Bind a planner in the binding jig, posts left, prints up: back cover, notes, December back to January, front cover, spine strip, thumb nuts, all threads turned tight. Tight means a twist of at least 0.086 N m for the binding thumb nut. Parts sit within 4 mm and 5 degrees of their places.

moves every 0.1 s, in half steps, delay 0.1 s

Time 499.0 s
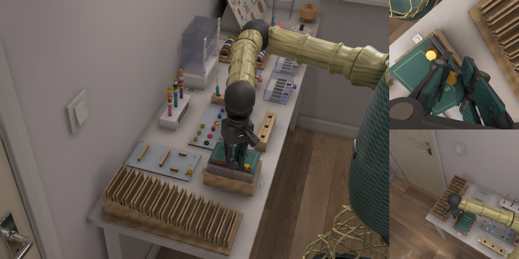C540 R533740500500600500405500468017e559699617

R500504508
R498508511
R496510511
R498512509
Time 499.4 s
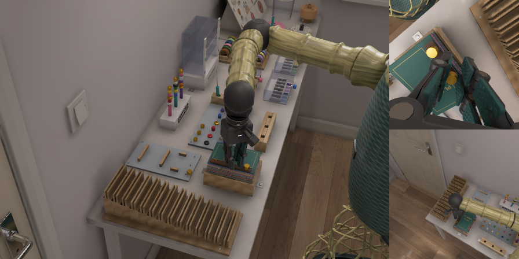C540 R532742502500600500405500468017e560700618

R499512504500500502500
R500512500
R500512498e500512498
R500510498
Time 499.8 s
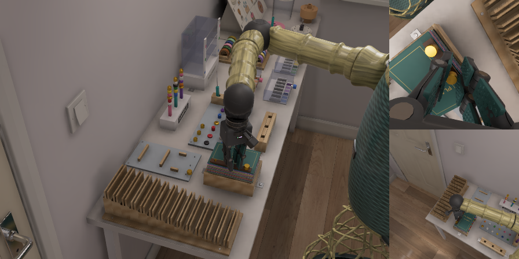C540 R532745503500600500405500468017e561701619

R500508500500504500500
R496504499500528500500
R494504499500554500500e500502502
R492504500500580500500e500510500
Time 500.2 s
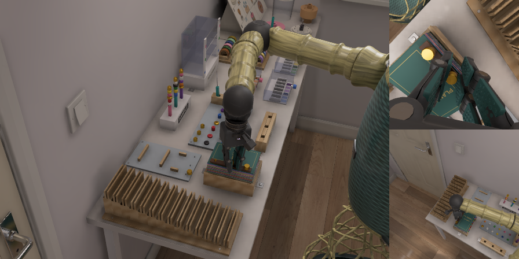C540 R532745502500600500401500488017e561701619

R488504501500600500500e500508502
R488504503500608500500e500504500
R489504505500610500500e503504505
R492504508500608500500e506506507
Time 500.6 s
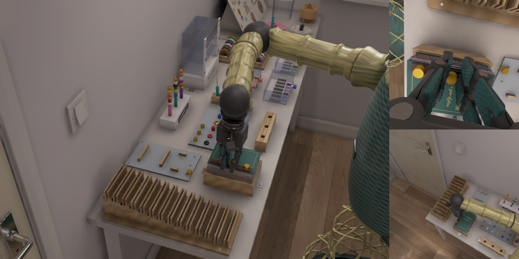C540 R529745503500600500420500560017e561702619

R494504510500608500500e505502505
R496504509500608500500e505504505
R496504511500606500500e508508510
R500504510500606500500e508506510
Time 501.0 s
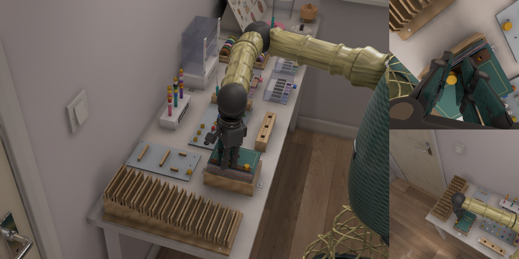C540 R528745505500600500486500599017e562703620

R502504510500604500500e508504510
R504504509500604500500e508504510
R506504509500604500500e508506508
R508504507500604500500e508508510
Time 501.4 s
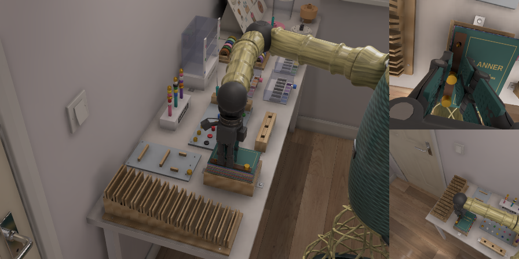C540 R529745508499600500559500581017e564703622

R508504507500604500500e508506510
R509504504500594500500e506502507
R506504501500580500500e503502503
R504504499500552500500
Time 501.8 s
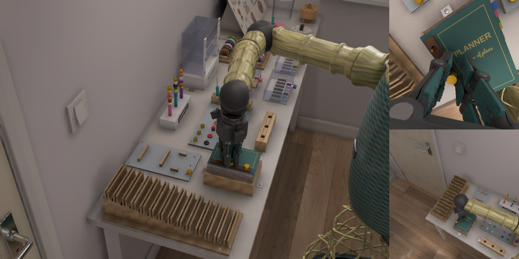C540 R530745509499600500597500526017e565704623

R502504500500524500500
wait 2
R500504498500500500510
R500504498500500500507
hold
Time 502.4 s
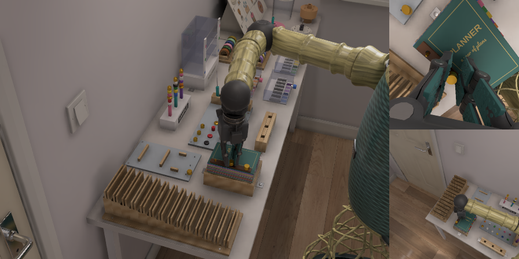C540 R531745509499600500599501516017e565703623

hold
hold
hold
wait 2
R500500500500494500500
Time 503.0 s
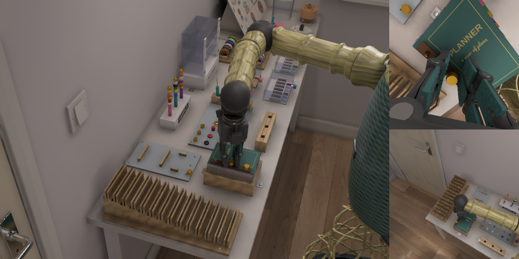C540 R531746509500600500599500516024e565703623

R501498496500468500500e497500497
R502498491500440500500e494500493
R502498489500416500500e495502495
R502498489500402500500e495502495
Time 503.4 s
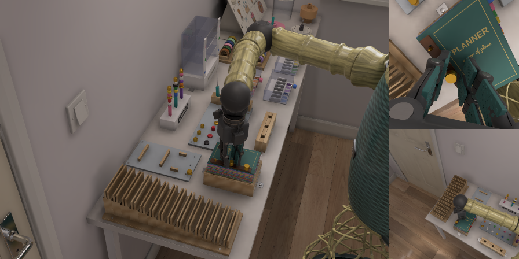C540 R531746508500600500589500545024e564703622

R502498489500396500500e495500495
R502498489500394500500e495498495
R501498494500396500500e498496498
R502500498500398500500e497494497
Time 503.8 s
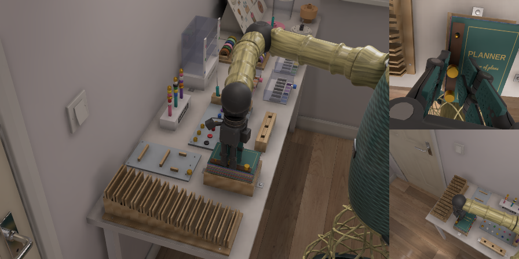C540 R531745506500600500532500595024e563703621

R500500500500400500500e500500502
R500500500500400500500e500498502
R500498498500400500500e500498502
R502500500500400500500e500500500
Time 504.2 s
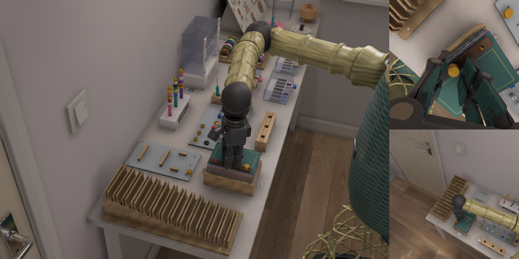C540 R531746506500600500459500591024e563703621

R500500500500400500500e500498502
R500502500500400500500e500500502
R500498498500400500500e500500502
R500498498500398500500e500502502
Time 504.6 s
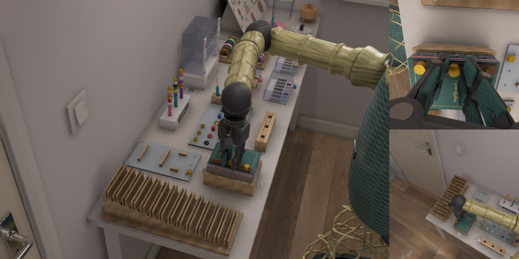C540 R531746506500600500408500539024e563703621

R500500500500398500500e500500502
R500502500500400500500e501500504
R500500500500400500500e501496504
R502498498500400502500e501498504
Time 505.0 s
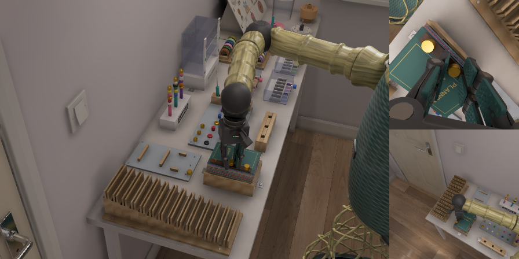C540 R531746506500600500406500465024e563702621

R502498498500400500500e501502504
R500500500500400500500e500498500
R498500500500398500500e500498502
R500500500500398500500e500500500
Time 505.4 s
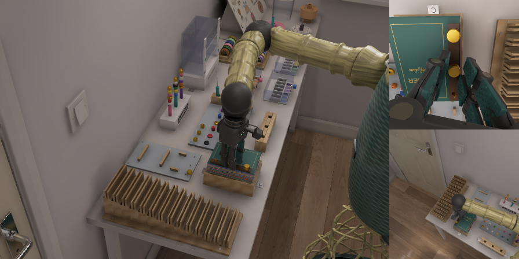C540 R531746506500600500455500411024e563702621

R500498500500400500500e500498500
R500500500498400500500e503498503
R500500500498400500500e503500503
R500500500500400500500e500498502
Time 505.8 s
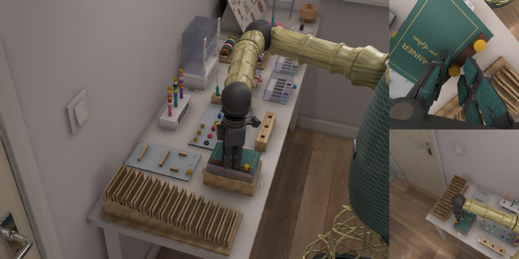C540 R531746506500600500528500404024e563702622

R502500498500400500500e497496497
R502500498500408500500e500502500
R500500500500422500476
R500498500500450500500e500498500
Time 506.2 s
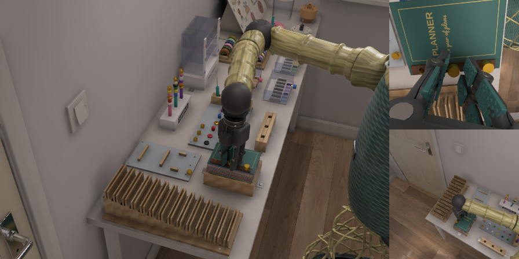C540 R531745506500600500584500445024e563701621

R500502498500478500500
hold
R500500500500502500500
R500500500500524500500
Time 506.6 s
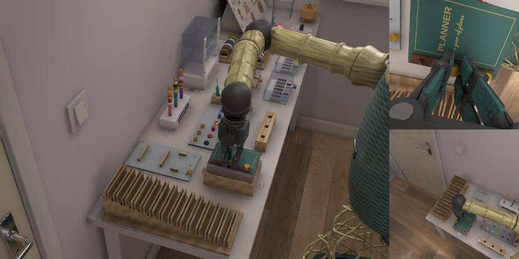C540 R531745506500600500591500460013e563701621

R500500500500552500500e500500498
R500502500500576500500e500504498
R500502500500592500500e500504498
R500502500500602500500e502504502
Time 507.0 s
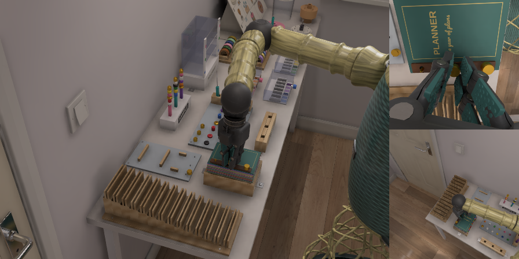C540 R531745506500600500567500425013e563702621

R500502500500604500500e502504502
R500502500500604500500e499502496
R500502498500604500500e497502497
R500502500500604500500e500502500
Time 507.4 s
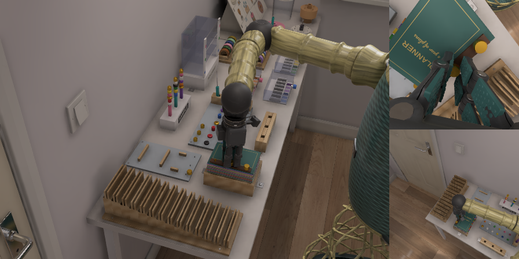C540 R531745506500600500495500400013e563702621

R500502500500602500500e499500496
R500502500500604498500e499500496
R500502500500604498500e500504498
R500502500500604498500e499504496
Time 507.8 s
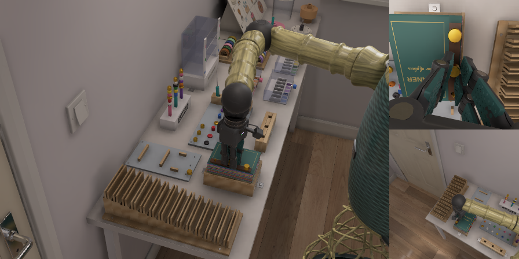C540 R531745506499600500427499432013e563702621

R500502500500604498500e499502496
R500502500500604498500e499502496
R500502500500602498500e499504496
R500502500500602498500e499504496
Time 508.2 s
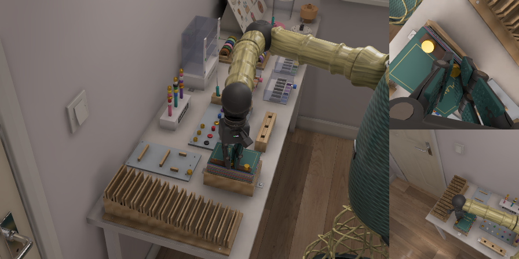C540 R531745506499600500400499502013e563702621

R500502500500604498500e499506496
R500502500500604498500e499506496
R500502500500604498500e500504498
R500502500500604498500e500502498
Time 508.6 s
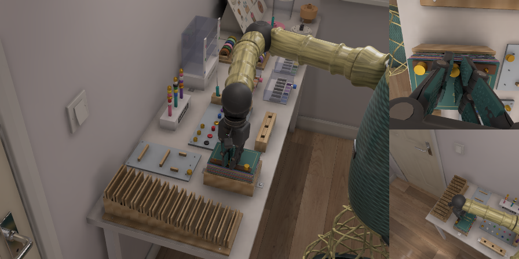C540 R531746506499600500429499571013e563703621

R500502500500604498500e500500498
R502502500500604498500e500502498
R502502500500604498500e500504498
R500502500500602498500e500504498
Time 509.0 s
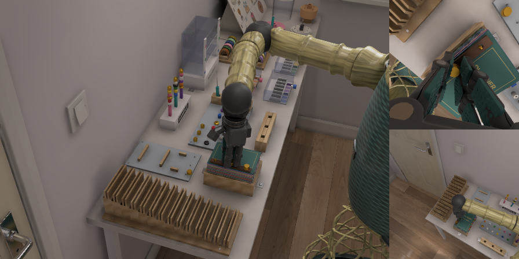C540 R531746506499600500499500600013e563703621

R500502500500604498500e500504498
R500502498500604500500e500506498
R500502498500604500500e500506498
R500502500500604500500e503506503
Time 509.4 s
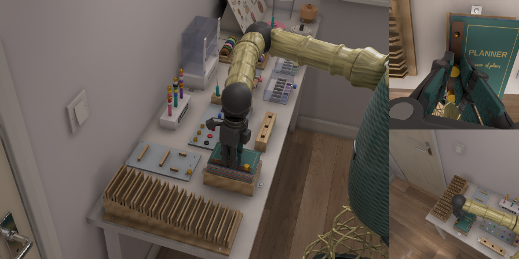C540 R531746506499600500569500572013e563704621

R500502500500600500500
R500502500500588500500e500502500
R500502500500570500500
R500502500500540500500
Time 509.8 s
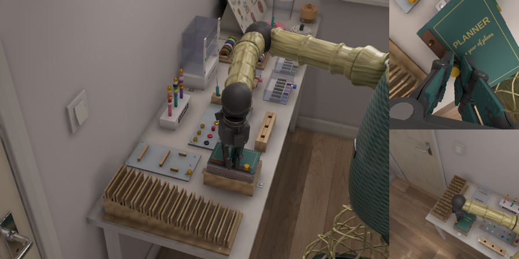C540 R531746506500600500599500511013e563704621

hold
hold
R500502498500500500511
hold
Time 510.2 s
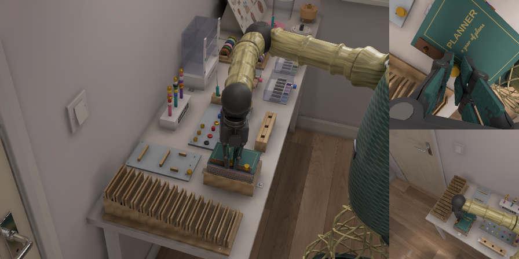C540 R531746506499600500600501499014e563703621

R500502500
hold
hold
R502498498500482500500e500508500
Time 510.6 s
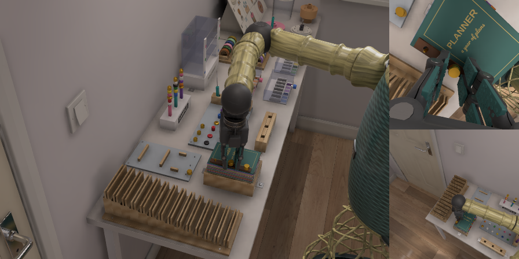C540 R531746506500600500600501499024e563704621

R502498498500454500500
R500500500500430500500e500498500
R500498500500412500500e500498500
R500498500500402500500e500502498
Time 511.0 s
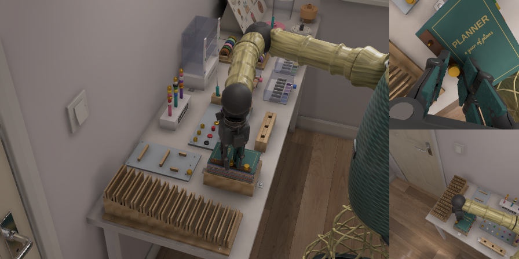C540 R531746506500600500593500537024e563704621

R500498500500400500500e500502498
R500500500500398500500
R500500500500398500500e500496500
R500500498500400500500e500504502
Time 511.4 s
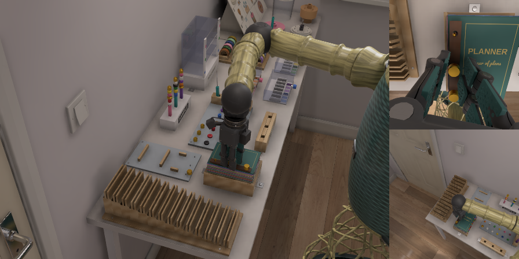C540 R531746506499600500542500591024e563703621

R500500498500400500500e500504502
R500500500500400500500e500496500
R502500500500400500500e500496500
R500500500500400500500e500498500
